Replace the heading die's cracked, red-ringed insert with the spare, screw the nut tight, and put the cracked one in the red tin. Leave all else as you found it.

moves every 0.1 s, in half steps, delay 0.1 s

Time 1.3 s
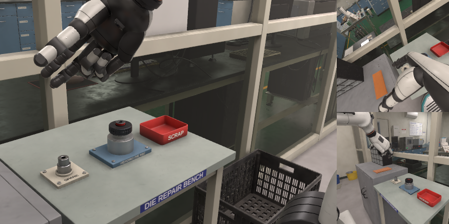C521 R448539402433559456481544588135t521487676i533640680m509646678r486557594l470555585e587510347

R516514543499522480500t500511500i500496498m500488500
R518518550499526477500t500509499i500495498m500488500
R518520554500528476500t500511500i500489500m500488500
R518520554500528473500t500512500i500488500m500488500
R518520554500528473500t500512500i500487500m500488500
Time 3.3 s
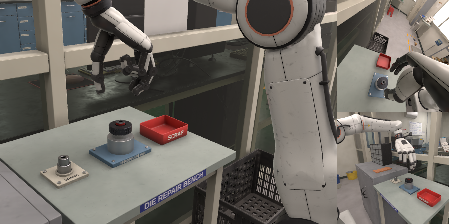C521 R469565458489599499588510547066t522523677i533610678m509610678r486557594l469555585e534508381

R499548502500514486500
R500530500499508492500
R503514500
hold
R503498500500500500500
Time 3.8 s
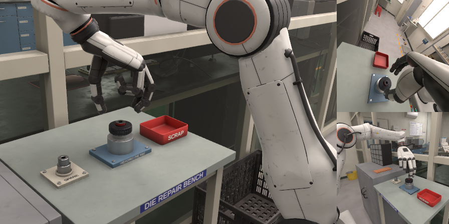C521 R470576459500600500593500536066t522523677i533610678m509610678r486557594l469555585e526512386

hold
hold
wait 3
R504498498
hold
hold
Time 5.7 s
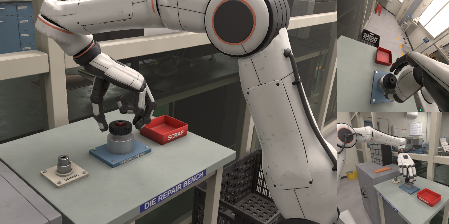C521 R471588460500600500593500536066t522523677i533610678m509610678r486557594l469555585e526512386

hold
Rt500506500i500494500m500495500
Rt500511500i500489500m500489500
Rt500512500i500488500m500488500
Rt500503500i500501500m500501500l501500499
Rt501515497i499498499m500499498r500500497l501501497
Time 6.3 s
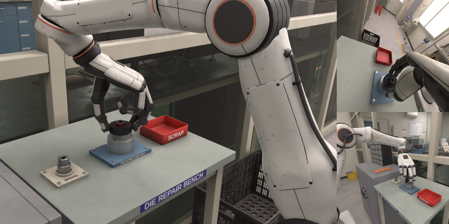C521 R470588459500600500593500536052t522528677i534601678m509601678r486557594l469555585e526512386

Rt502531492i498491497m500492496r500500496l501501496
Rt503539488i498484496m500485494r500500496
Rr500500496l501501496
Rt502540488i499480496m500482495r500500496
Rr500501496l501501497
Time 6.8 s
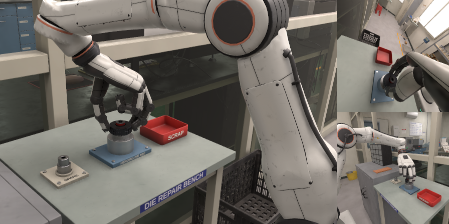C521 R470589459500600500593500536049t522531676i533601677m509601676r486557587l470557579e526512386

Rr500501496l500501497
Rt503541487i497482495r500501496l500501497
Rt503540488i497483495m499485495r500501496l500501497
R504498501500492500500t503538489i497484496m499486496r499501496l500501497
R504498501500480500500t504537490l500501497
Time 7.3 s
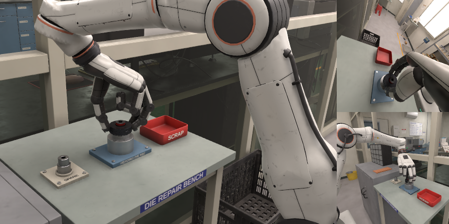C521 R470589459500600500593500537049t521530676i534600678m509601677r486559582l470558575e526512386

R504498501500464500500r499502498
R503496502502450501500
R503496502502442501500
R502496501502438501500
R502496501502438501500
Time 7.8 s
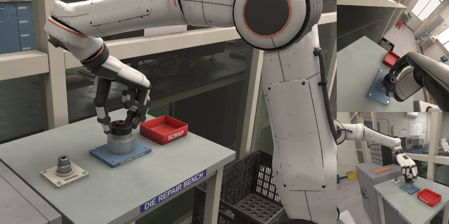C521 R470589459500600499570500571049t522530677i533600678m508601677r485560580l469559572e535508380

R502496501502438501500
R502496501502438501500
R500494500502438501500
R500494500503454502500
R502496501503478502500
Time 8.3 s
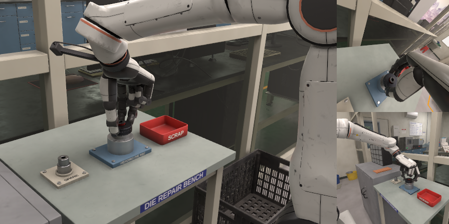C521 R470589459501600499518500598049t522531677i533601678m508601677r485560580l469559572e552504369

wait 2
Rt502527494i499488498m500489497
R502496501t501509498i500496499m500496499
Rt500499500i500501500m500501500
R502496504t500499500m500501500
R503496507t500499500i500502500m500502500
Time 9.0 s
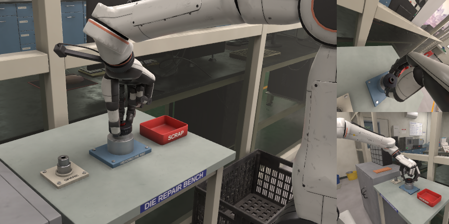C521 R470589460500600500516500599052t522528677i534602678m508602677r485560580l469559572e553504369

R503498507t500499500i500503500m500503500
R504498515t500496499i500506500m500506500r500499502l500499502
R509498521t500496499i500507500m500507500r500498506
R525498520500504500500r500499505l501497507
R542498517500508500500t499505500m501502500r500498509l501499504
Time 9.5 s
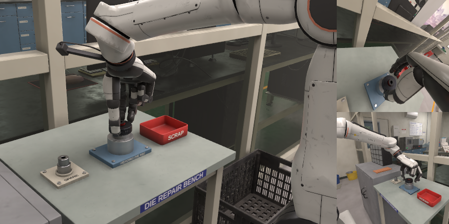C521 R472588463500600500516500599073t523515676i534609678m508609677r486558584l468558574e552504369

R546498525500512500500t499510500m501501500l501498507
R536498536500512500500t499513500r500499507l501499506
R518498544500512500500t503516500r500500503
R501498547502512501500t506516500r500500502
R484500540503514500500t511513500r500500501
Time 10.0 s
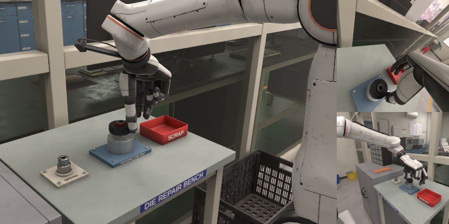C521 R480588471500600499526501597068t512521676i534610678m509610677r486557593l470555584e551504371

R471500531501514498500t512507500l500500501
R460500515500514500500t512499500
R458500497500514500500t508494501
R462502478500512500500t504492501
R470502466500512500500t501489502l501500500
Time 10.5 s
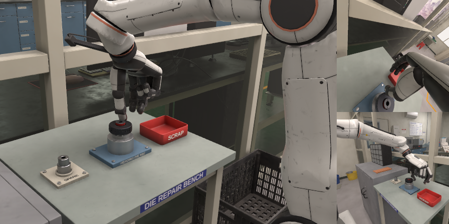C521 R473588477500600500536500593054t526535675i534610678m509610677r486557594l469555585e543506378

R484502454500512500500t497486502
R499502450500512500500t493485501
R518502451499510502500t490486501
R534502456498510499500t488490500
R547500472498510499500t487498500
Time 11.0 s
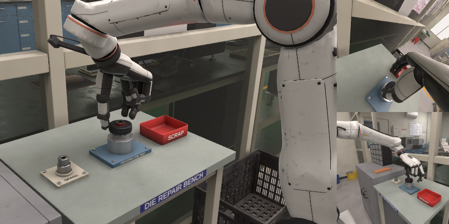C521 R469588466499600501546500589071t531518677i534610678m509610677r486557594l470555584e542506376

R551500487498510499500t489504499
R553500505498510499500t492509499
R547500521498512499500t497511499
R534498534498512499500t501512500
R518498540500512500500t505512500
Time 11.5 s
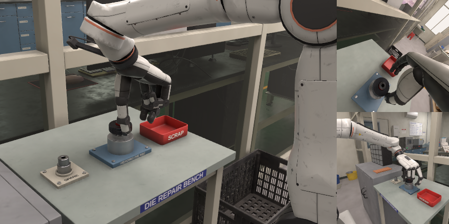C521 R481588464500600500555500584075t513514676i534610678m509610677r486557594l470555584e548504372

R500498542500512500500t508510501
R484500540501512498500t511506501
R468502528501514498500t513501501
R459502513500514500500t513495501
R457502494500514500500t508491501
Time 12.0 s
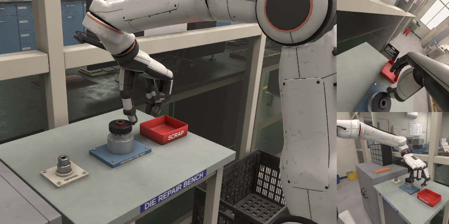C521 R481587474500600500563500577055t518534676i534610678m509611677r486557594l470555584e541506379

R460502477500512500500t504488501
R469504461500512500500t500485502
R483502451500512500500t495485501
R501502447500510500500t491487501
R517502448500510500500t489492500
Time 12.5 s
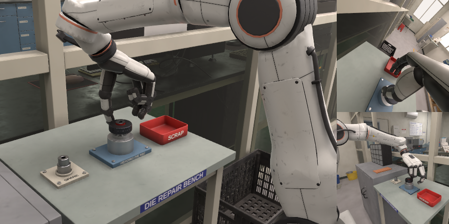C521 R472587469500600501572500569066t533523677i534610678m509611677r486557594l470555584e534509382

R535500458497510500500t488499500
R545500471497510500500t489505500
R550498489498510499500t492509500
R551498504498512499500t496512499
R544500521498512499500t501513499
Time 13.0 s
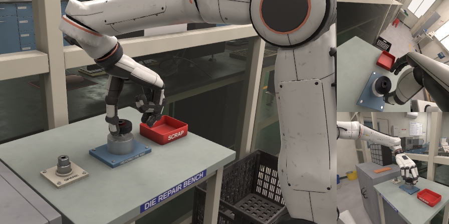C521 R480587459499600501579500561077t516512677i534610678m509611677r486557594l470555584e540506377

R533500533498512499500t505513500
R515498540498512499500t508511500
R500500542501514498500t510506501
R482500539503514500500t513501501
R469500527500514500500t512494501
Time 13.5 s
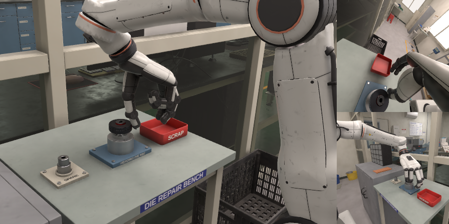C521 R487587468500600500585500553057t514532675i534610678m509611677r486557594l470555584e539507381

R459502510500512500500t508490501
R454502492500512500500t504488501
R460502474500512500500t500485502
R469504461500512500500t495485501
R484502450500510500500t491488501
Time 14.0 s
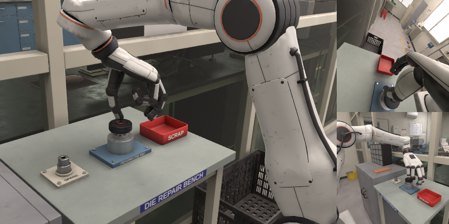C521 R477587470500600500591500542061t532528676i534610678m509611677r486557594l470555584e529511388

R497502446500510500500t489492500
R504500463t488500500
R505498486497500500500t489506500
R504500498t492508500
Rt495511499
